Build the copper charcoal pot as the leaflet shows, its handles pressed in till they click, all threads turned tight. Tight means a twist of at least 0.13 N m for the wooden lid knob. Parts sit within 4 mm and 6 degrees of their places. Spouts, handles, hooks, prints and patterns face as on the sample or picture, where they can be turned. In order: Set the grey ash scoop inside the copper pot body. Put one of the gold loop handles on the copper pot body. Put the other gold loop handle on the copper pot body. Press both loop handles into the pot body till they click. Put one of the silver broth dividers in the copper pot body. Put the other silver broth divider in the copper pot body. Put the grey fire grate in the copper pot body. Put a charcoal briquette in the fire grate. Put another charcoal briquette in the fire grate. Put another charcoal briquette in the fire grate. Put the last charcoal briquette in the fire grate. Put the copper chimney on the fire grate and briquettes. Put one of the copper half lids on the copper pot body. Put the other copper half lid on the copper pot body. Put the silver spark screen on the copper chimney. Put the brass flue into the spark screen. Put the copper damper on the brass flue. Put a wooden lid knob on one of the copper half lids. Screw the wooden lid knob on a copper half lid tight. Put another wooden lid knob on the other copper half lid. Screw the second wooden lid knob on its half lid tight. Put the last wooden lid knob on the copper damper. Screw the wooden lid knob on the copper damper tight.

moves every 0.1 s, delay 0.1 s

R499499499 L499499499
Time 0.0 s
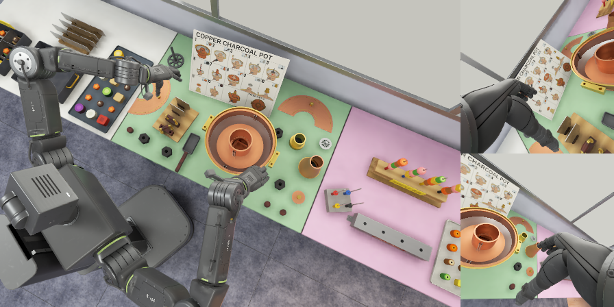C574 R510714287500600500577500564081t513490603i518589604m503590605r489590602l476588586e476681198 L439727374500600500423500436081t513510603i518411604m503410605r489410602l476412586e346685369

hold
Ri501500500r500491501l500498501
Rm501500500r500464495l502480506
Ri502500500m502500500r502446473l505455497
Rr502457456l506448473
Rr502480463l503468461
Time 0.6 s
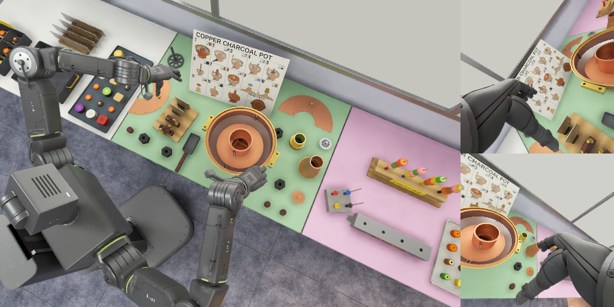C574 R510714287500600500577500564081t513490603i519589604m504590605r489553596l478566591e476681198 L439727374500600500423500436081t513510603i518411604m503410605r489410602l476412586e346685369

Rl502489470
Rl500500486
Ri500499500r500500495l501500495
R494505502500498499500t500506501i500491501m500494500
